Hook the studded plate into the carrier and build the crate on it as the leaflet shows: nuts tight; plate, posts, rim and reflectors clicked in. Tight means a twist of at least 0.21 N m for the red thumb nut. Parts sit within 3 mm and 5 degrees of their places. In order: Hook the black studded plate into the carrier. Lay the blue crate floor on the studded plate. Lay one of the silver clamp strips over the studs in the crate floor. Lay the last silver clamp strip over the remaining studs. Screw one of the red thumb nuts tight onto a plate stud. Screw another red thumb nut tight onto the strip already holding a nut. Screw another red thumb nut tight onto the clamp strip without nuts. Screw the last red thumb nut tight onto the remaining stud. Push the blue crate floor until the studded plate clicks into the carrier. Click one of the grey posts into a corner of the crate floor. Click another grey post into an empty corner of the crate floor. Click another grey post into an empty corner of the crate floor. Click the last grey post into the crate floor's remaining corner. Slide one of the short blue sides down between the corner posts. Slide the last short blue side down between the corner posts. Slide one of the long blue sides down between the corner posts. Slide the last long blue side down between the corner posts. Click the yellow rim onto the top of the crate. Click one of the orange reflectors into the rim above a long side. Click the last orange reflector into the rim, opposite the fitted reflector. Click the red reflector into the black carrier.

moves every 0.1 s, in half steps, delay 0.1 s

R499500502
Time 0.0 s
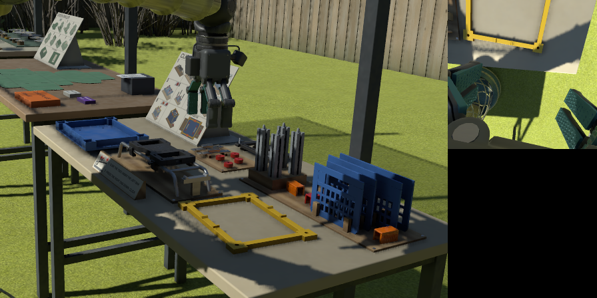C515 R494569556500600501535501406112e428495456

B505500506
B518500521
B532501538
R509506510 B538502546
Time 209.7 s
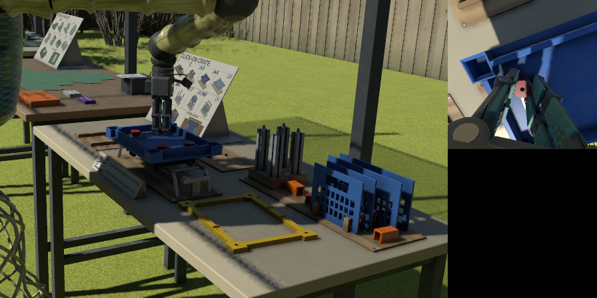C515 R456605693498600500484500401023e503506589

R497498503502600501500e503516492
R497498501502584501500
R497498503502544501500
hold
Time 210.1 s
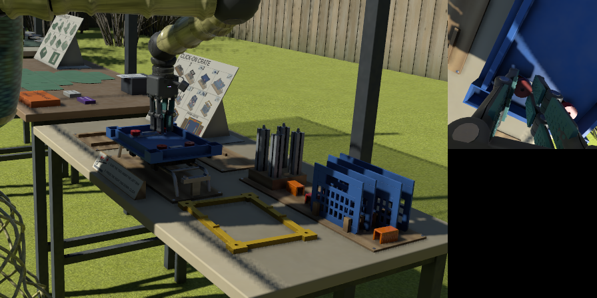C515 R456605693498600501428499431023e504508589

hold
R500500500500500500500
hold
hold
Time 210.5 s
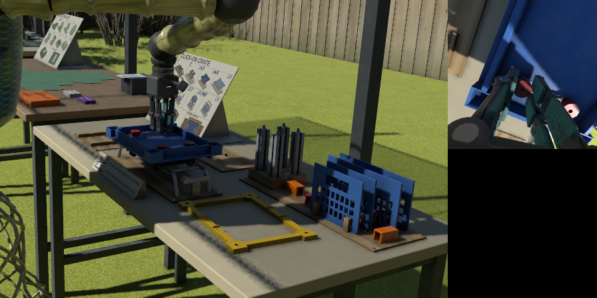C515 R456605693498600501426499433023e504507589

hold
R499500502500492500510
R499500502501456498507e501498503
R497498503501420498500
R497498501500404500500e499488504
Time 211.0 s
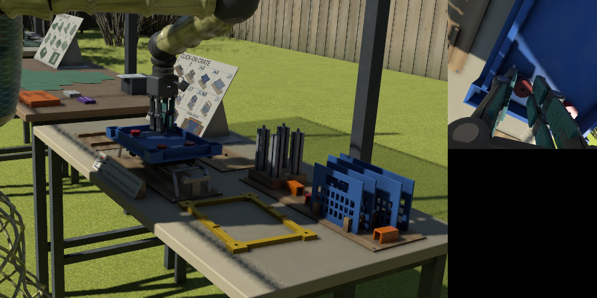C515 R456605693499600501436500423031e504507589

R498500499500402500500e500496500
R501500498500402500500e500492500
R502500501500400500500e499490504
R498502499498400499500
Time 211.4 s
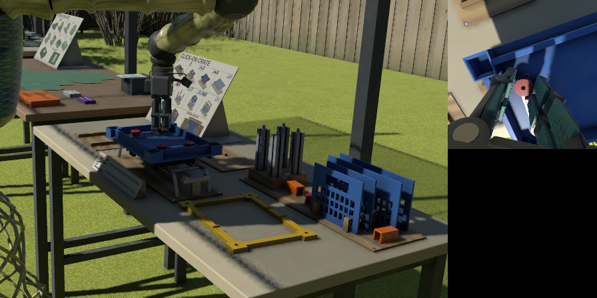C515 R456605693498600501504501400030e503504590

R500498500498400499500e500490506
R500496500500402500500e500496500
R500502500500402500500
R500502500500400500500e498496506
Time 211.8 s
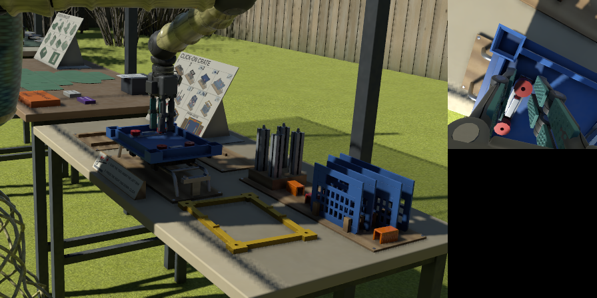C515 R456605693498600501572502430030e503503590

R502496501500400500500e500494500
R498500499500400500500e498494506
R498500499501402498500e498492506
R500500500501402498500e499492504
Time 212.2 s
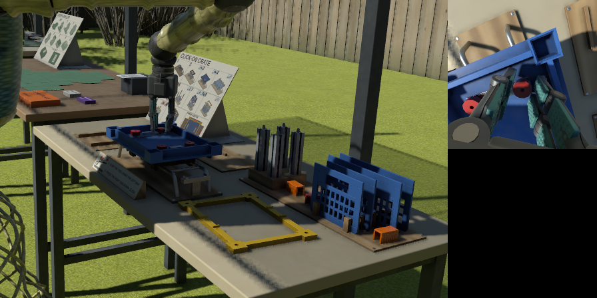C515 R456605693498600500600502499030e503501591

R500500500498400499500e498492506
R500500500498400499500e498492506
R499498502500402500500e499494502
R500498500500402500500e499494502
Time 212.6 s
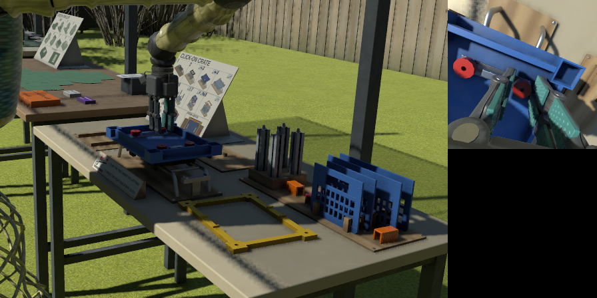C515 R456605693499600500574500568030e502499592

R498500499500400500500e500494500
R498500499500400500500e500494500
R500500500500402500500e500494500
R500500500498402499500e499494504
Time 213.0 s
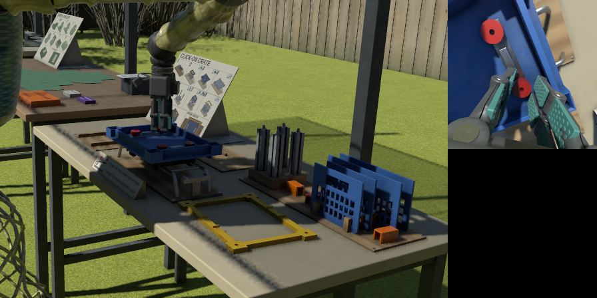C515 R456605693499600501507499600030e502498592

R500500500498400499500e499496502
R500500500500400500500
R500498500500402500500e501494498
R499498502500402500500e501500498
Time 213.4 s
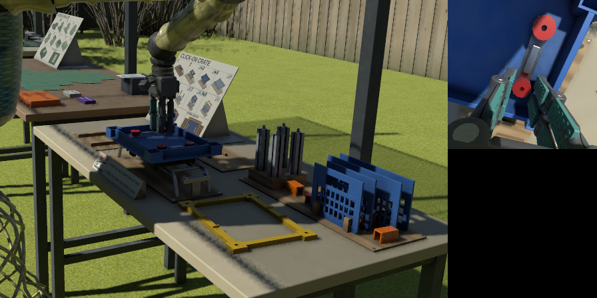C515 R456605693499600501437499578030e502496593

R499500502500402500500e501496498
R500500500500400500500e500494500
R500500500500400500500e500494500
R500500500500414500500e500500500
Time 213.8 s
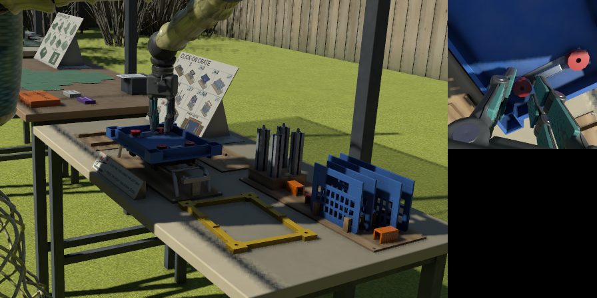C515 R456605693499600501401499514030e502496593

R500500500500452500500
hold
R500500500500498500500
hold
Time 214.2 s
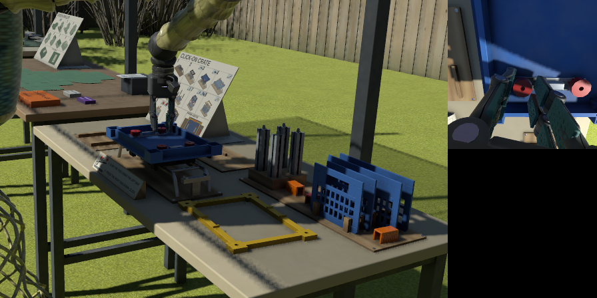C515 R456605693499600501404499473030e502496593

hold
R498500499500542500482e499500502
R498500499500584500500e499502502
R500498500500598500500e500506500
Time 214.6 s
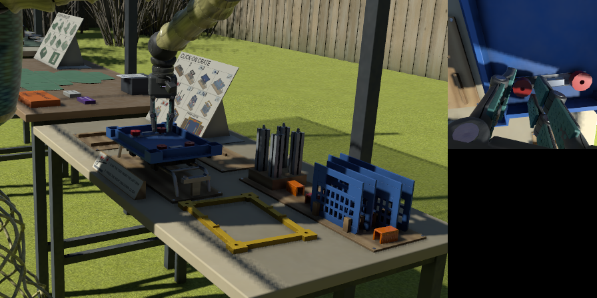C515 R456605693499600501400499494027e502496593

R499498502500600500500e500506500
R499498502500600500500e499506502
R499498502500598500500e500506500
R499498502500600500500e500506500
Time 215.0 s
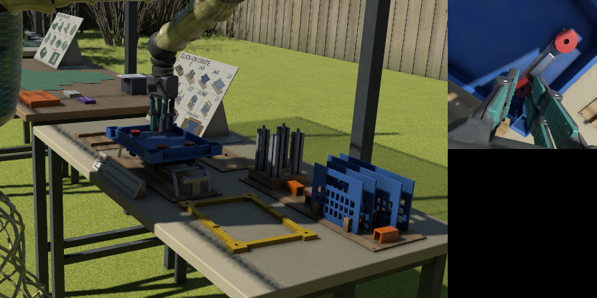C515 R456605693499600501423499564023e502497593

R499498502502600501500e500506500
R497498501502600501500e500506500
R497498501502600501500e500508500
R497498501502600501500e501510496
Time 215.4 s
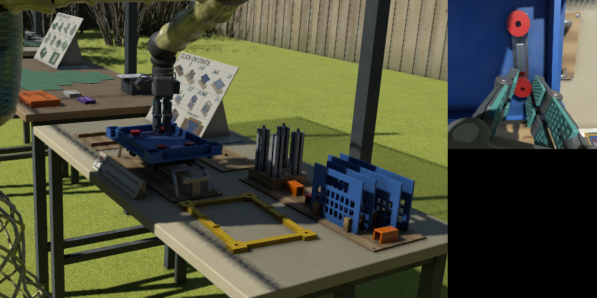C515 R456605693499600500489500599023e502498593

R497498501503598499500e501508496
R497498501503598499500e502510494
R497498501503600499500
R499498502502600501500e501504496
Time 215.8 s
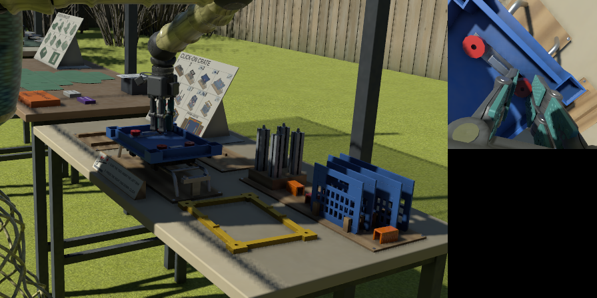C515 R456605693499600500559500580023e503500592

R499498502500600500500e501512496
R499498502500600500500e501512496
R499498502503600499500e499510496
R497498501503598499500e501508496
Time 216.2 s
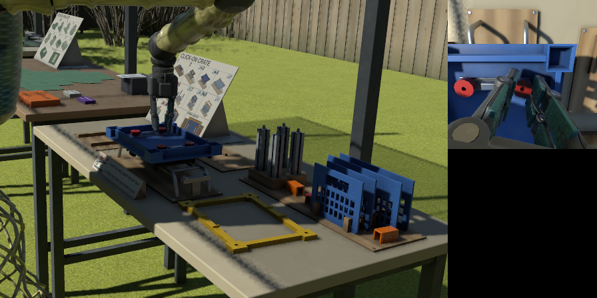C515 R456605693499600500598501517023e503502591

R499498502502598501500e499510496
R499498504502600501500e501506496
R497500501500600500500e501512496
R497502501500600500500e501512498
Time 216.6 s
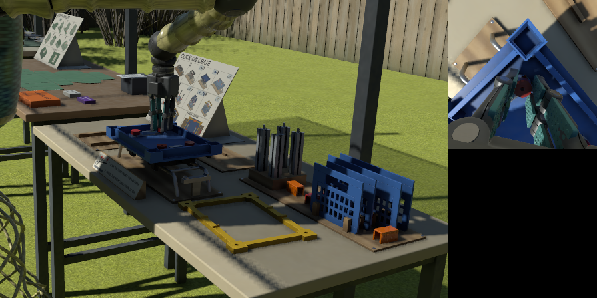C515 R456605693498600500584502445023e503504590

R497500501501600498500e502514494
R499500502503598499500
R499500502502600501500e501508496
R499500502500600500500e501512496
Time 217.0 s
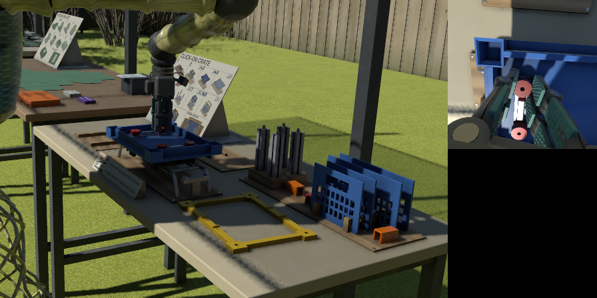C515 R456605693499600500524501403023e503506590

R499500502502600501500
R499500502503600499500
R497500501503600499500
R495500502503588499500
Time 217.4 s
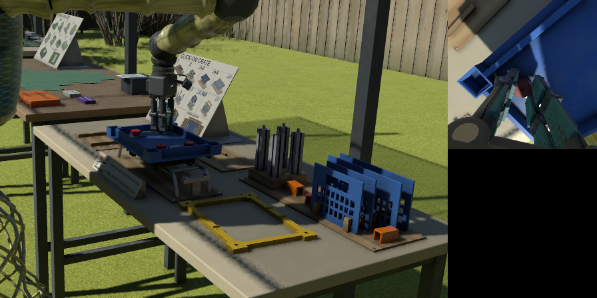C515 R456605693498600500451500413023e503506589

R499500502500470500500e500504500
hold
R502500501
hold
